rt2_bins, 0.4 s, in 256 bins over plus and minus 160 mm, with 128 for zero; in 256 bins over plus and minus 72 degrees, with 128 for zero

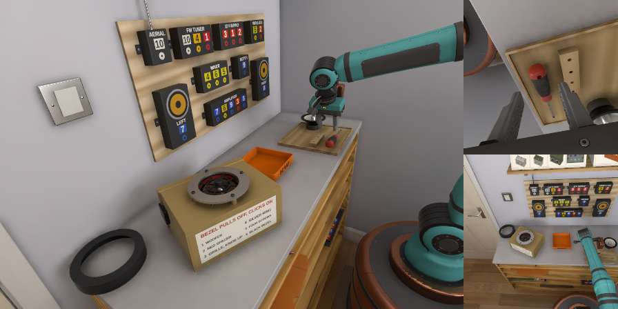R 462 -115 928, -7 -33 -94, 98 -19 0, 46. Camera 377 824 1301, 43 -78 -46, -90 -43 -10

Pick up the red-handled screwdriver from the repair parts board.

0 125 116 114 115 130 130 162
